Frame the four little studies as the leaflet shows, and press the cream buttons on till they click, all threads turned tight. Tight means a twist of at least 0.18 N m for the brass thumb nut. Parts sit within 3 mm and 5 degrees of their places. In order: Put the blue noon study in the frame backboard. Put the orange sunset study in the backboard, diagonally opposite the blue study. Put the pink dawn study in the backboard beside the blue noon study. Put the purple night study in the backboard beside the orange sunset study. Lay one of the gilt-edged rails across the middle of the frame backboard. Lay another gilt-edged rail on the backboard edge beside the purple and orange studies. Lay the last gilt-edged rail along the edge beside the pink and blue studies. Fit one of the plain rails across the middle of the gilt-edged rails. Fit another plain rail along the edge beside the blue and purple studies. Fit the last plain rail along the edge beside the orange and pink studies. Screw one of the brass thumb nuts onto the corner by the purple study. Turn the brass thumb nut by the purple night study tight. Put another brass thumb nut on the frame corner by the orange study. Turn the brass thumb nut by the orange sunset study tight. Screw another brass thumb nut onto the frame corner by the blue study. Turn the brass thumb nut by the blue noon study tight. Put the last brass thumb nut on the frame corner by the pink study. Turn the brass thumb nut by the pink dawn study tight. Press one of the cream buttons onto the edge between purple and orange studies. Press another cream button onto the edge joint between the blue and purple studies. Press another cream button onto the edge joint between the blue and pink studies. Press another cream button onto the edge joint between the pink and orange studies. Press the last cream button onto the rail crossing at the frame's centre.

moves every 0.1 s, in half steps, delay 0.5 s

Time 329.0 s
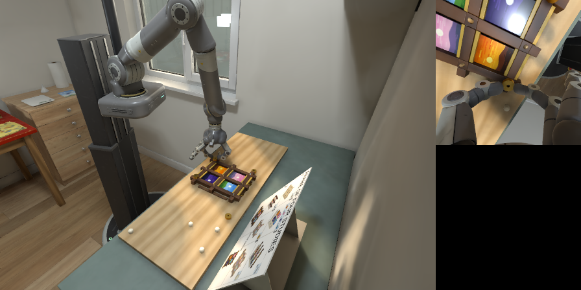C532 R498667480500600500402500522018t500478658i530614665m500520660r470614665e475504458

hold
hold
hold
hold
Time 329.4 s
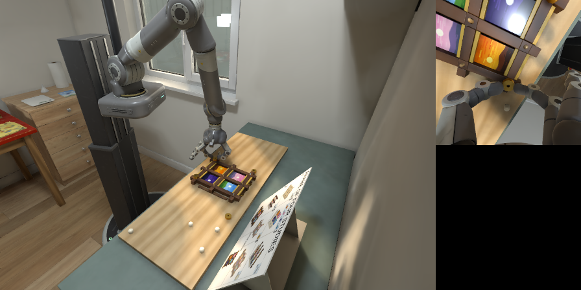C532 R498667480500600500402500522018t500479658i530618662m500520661r470619661e475504458

hold
hold
R500500500500528500500
R500500500501560502500
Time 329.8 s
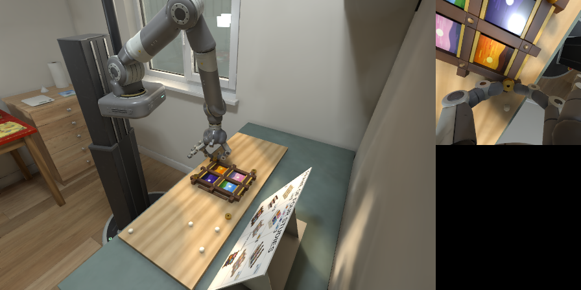C532 R498666480501600500402501522018t500479658i530626655m500520661r470626655e475504458

R500500500501584502500e512490540
R500500500500600500500
R500502500499608498500
R500500500500608500500
R500500500500608500500
R500502500500608500500
